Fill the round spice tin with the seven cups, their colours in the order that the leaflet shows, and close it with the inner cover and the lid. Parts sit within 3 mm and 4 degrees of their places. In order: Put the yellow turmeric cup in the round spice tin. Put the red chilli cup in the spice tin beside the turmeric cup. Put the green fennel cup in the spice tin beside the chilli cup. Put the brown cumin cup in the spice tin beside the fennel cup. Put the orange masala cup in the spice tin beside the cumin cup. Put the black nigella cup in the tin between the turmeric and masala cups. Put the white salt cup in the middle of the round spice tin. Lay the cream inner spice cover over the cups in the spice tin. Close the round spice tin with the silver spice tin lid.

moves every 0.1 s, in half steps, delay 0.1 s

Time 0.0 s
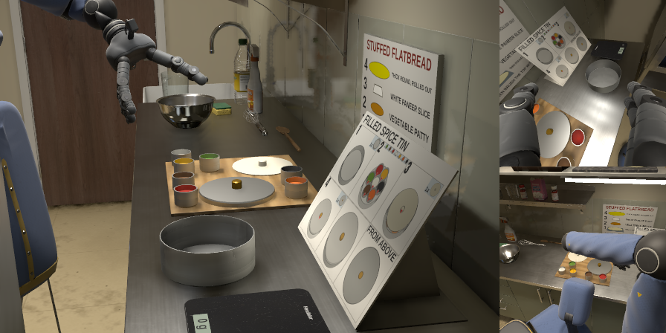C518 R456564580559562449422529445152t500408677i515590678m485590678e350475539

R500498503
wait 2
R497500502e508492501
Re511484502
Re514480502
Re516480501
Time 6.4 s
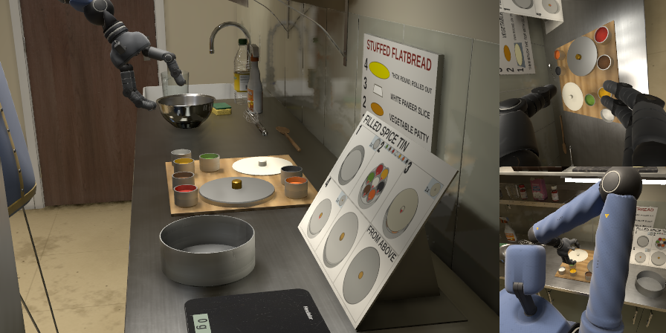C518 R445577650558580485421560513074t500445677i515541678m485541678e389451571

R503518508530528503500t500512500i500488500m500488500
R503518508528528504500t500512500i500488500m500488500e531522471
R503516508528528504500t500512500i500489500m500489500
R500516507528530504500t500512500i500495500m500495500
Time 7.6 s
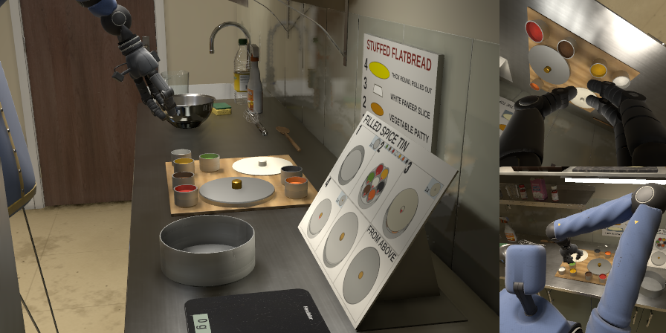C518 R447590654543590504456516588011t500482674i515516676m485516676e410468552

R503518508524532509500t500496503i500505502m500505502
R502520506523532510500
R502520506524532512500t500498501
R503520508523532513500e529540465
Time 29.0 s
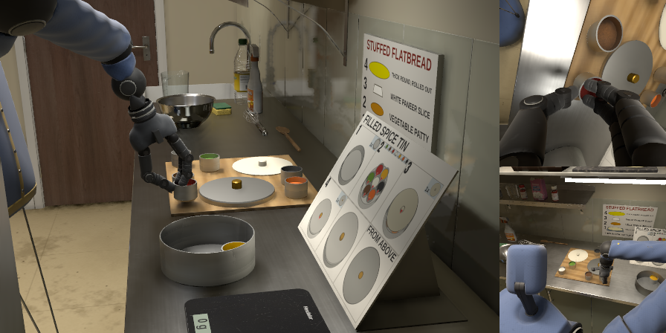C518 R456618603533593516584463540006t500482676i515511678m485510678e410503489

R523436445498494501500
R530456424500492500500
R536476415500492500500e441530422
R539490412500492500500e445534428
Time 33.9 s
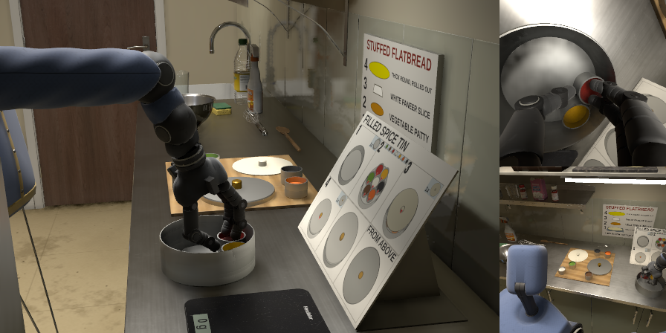C518 R486628534528593523572464560021t500477677i515521678m485521678e378530448

R498478501
R498458504
R496436511e491474504
R494426525500500497500e492466509
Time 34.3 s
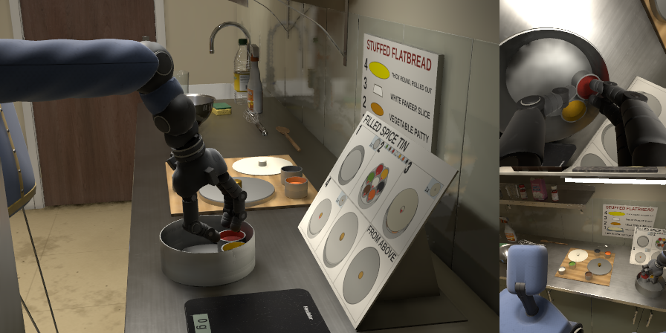C518 R486619535528593523571463559021t500478677i515521678m485521678e377526449

R490438556500500493500
R487462585497500490500
R486482601497500487500e530484523
R486494604500500487500e534486525
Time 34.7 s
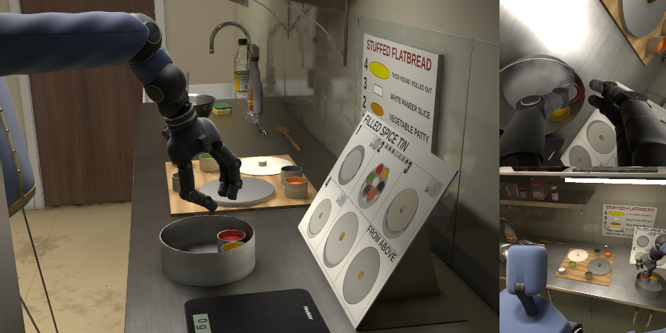C518 R484610551535591522569459560021t500478677i515521678m485521678e381520454

R483496603503498488500e535488526
R483498603503498488500
R485500602503498490500
R485498602504498492500e549490541
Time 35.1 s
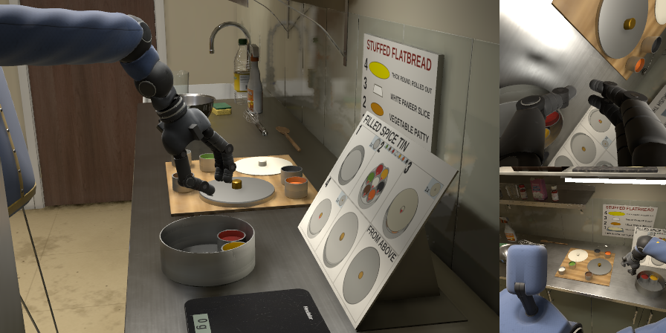C518 R481610574543587524564452560021t500478677i515521678m485521678e391516462

R485498602505498494500e549486548
R483498603505498494500e550488550
R483498603505496496500e554490554
R485498602504496499500e555490559
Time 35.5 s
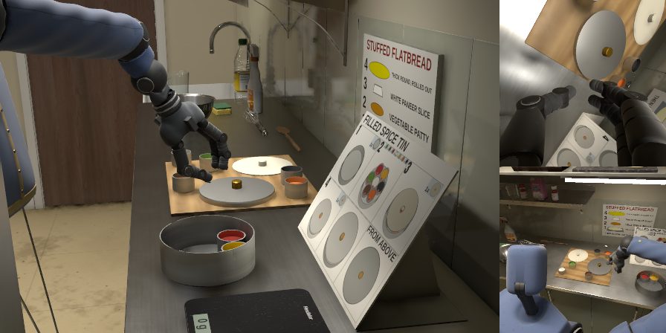C518 R478610597546585527561448559021t500478677i515521678m485521678e404511475

R485498602e555488566
R485498602502498503500e553486570
R485496602504496505500e550486575
R485498602502496506500e549488578
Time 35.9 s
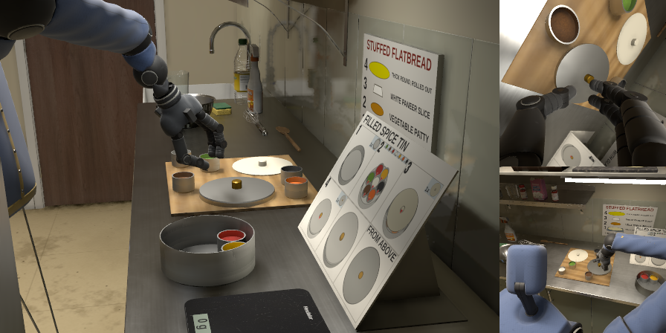C518 R475610619544585529562448559021t500478677i515521678m485521678e416506493

R483498603500496507500e550490585
R484498605499496508500e547490588
R486498604497496510500e543490593
R485496602497498510500e538492596
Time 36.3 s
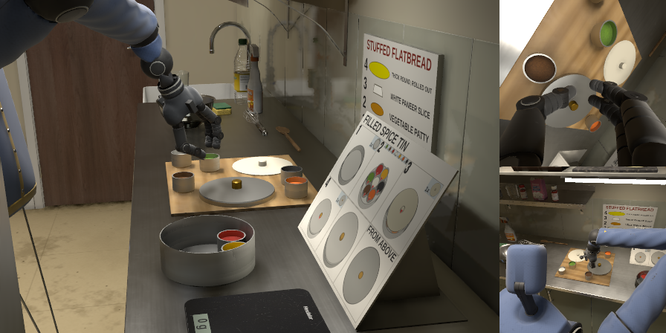C518 R472610642537588529563453562021t500478677i515521678m485521678e426502515

R483498603496498511500e537494598
R484506601496496511500e534498600
R486520591496496511500e532508594
R489532574496498508500
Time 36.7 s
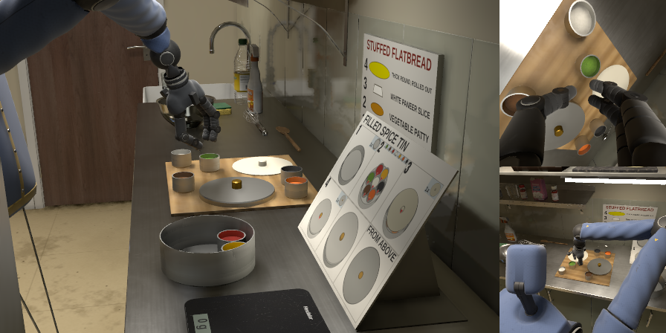C518 R469612664528592527566461565021t500478677i515521678m485521678e434501538

R493536543498500504500
R497532515
R497518502
hold
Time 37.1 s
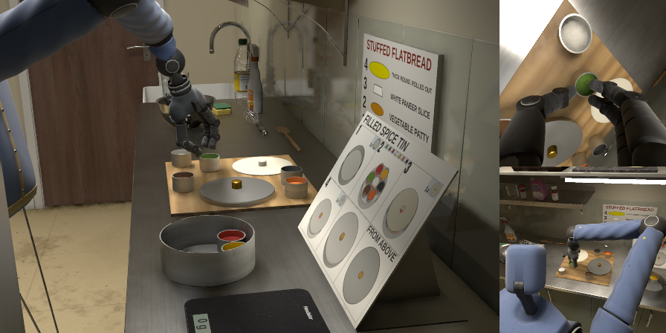C518 R468619669526593526567463565021t500478677i515521678m485521678e437505545

hold
R498498504
R500500503
R500510503
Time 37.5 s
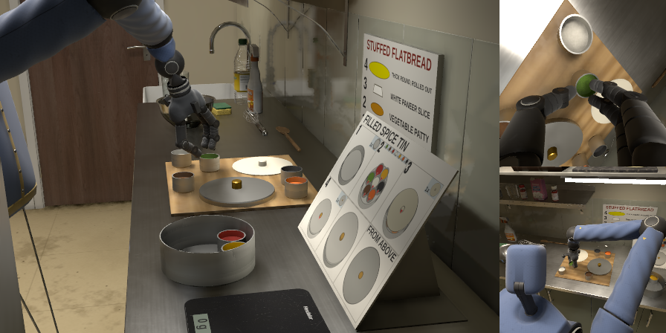C518 R468620670527593526566463565021t500478677i515521678m485521678e438506545

R498518504
R498522504e508512507
R497522502
R497518502
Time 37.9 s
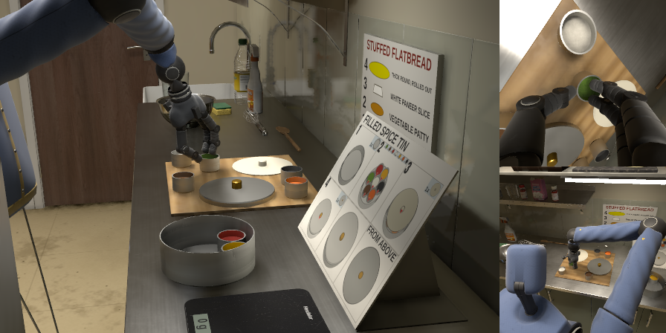C518 R468624670527593526566463565021t500478677i515521678m485521678e439508546

R498512501
hold
hold
hold
R498498504t500505500i500495500m500495500
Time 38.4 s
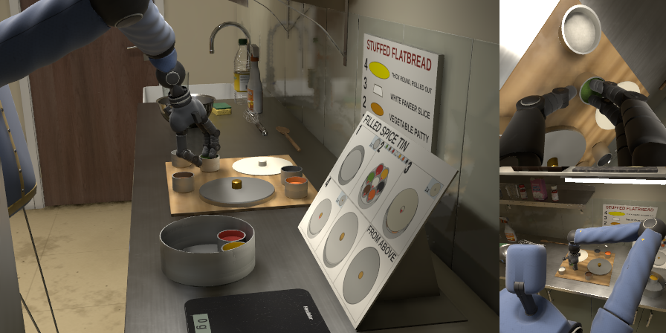C518 R468626670527593526566463565021t500478677i515521678m485521678e440509546

R498498504498500501500
Rt500505500i500495500m500495500
Rt500505500i500495500m500495500
Rt500505500i500495500m500495500
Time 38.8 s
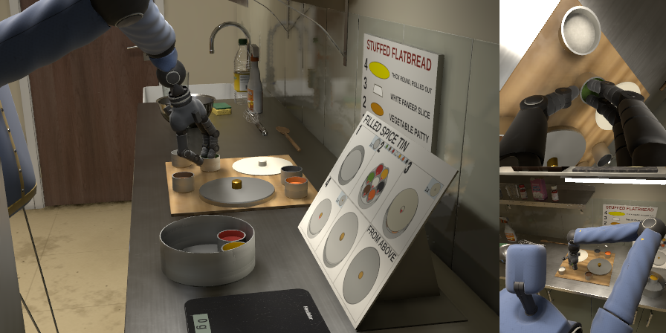C518 R468626670526593525567464565009t500483677i515516679m485515678e440509547

Rt500500499i500494500m500495500
Rt500499499i500493499m500494499
Ri500493499m500494499
Ri500497499m500494500
Rt500504499i500497498m500498499
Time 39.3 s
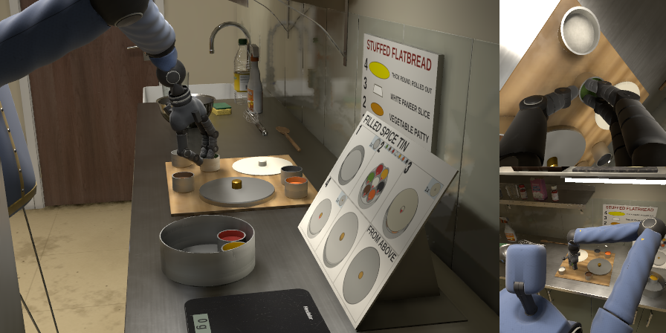C518 R468626670526593526567463565008t500481677i515512679m485511679e440509547

Rt500509497i500494497m500496497
Rt500513495i500491496m500492496
R498492501i500490496m500491496
R498478501
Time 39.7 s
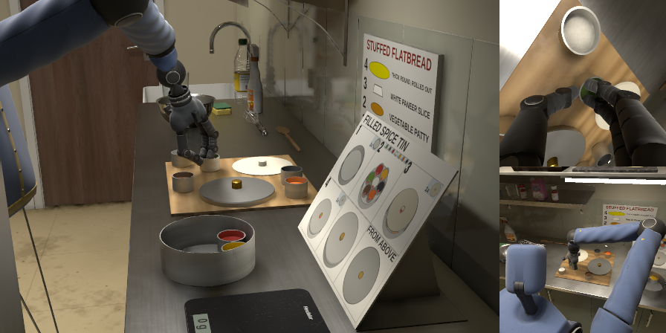C518 R468625670526593525567464565006t500483676i515511678m485511678e439509547

R499454498500498500500
R498430494e476462478
R500422470500494500500e468458454
R501430439500488500500e465472421
